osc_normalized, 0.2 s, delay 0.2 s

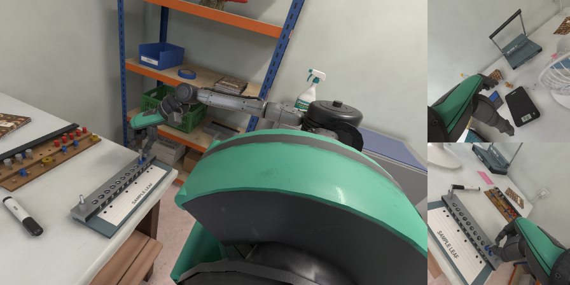R 410 -497 843, 5 2 -100, 94 34 5, 1, tips 15 36 124, 16 59 125, 6 45 64, -10 42 57, -22 41 52. L 516 242 1132, 0 0 -100, -100 0 0, 96, tips 15 12 123, 21 -106 124, 4 -106 125, -13 -107 122, -28 -104 102. Base. Head -72 30. Camera 128 -86 1227, 15 -82 -55, -93 -31 21

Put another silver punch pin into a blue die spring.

[-0.001, 0.000, -0.029, 0.000, 0.000, 0.000, 1.00, 0.000, 0.000, 0.000, 0.000, 0.000, 0.000, 0.000, 0.000, 0.000, 0.000, 0.000, 0.000, 0.000, 0.000, 0.000, 0.000, 0.000, 0.000, 0.000, 0.000, 0.000, -1.00, 0.000, 0.000, 0.000, 0.000, 0.000, 0.000, 0.000, 0.000, 0.000, 0.000, 0.000, 0.000, 0.000, 0.000, 0.000, 0.000, 0.000, 0.000, 0.000, 0.000]
